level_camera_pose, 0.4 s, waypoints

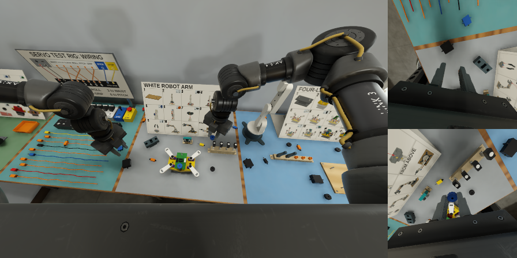R 91 523 325, -8 99 -7, 79 2 -61, 23. L -325 528 256, 1 100 0, 48 0 88, 32. Base. Head 0 55. Camera 1474, 0 82 57, 100 0 0
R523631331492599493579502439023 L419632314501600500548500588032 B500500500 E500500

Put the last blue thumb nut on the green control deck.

R496631320497599485597500477000
